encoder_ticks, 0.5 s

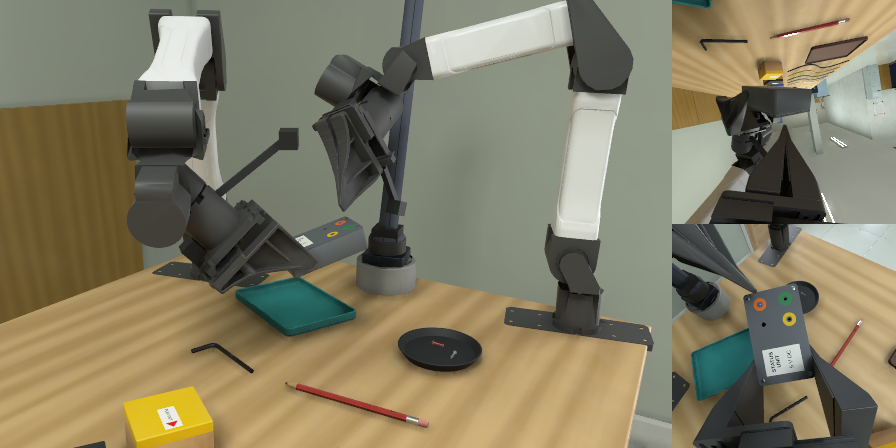R joints 24 20 95 77 47 71, 284 -42 941, -41 56 -72, 79 61 3, 59. L joints 85 -2 107 46 153 35, 229 -3 994, 91 -14 -39, 29 89 36, 0. Camera 952 222 1178, -91 -30 -27, -32 95 2
2318,2275,3126,2922,2585,2850,59,3014,2029,3263,2569,3794,2450,0

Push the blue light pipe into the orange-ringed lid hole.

2310,2275,3157,2896,2670,2740,55,2940,2006,3152,2675,3758,2565,0
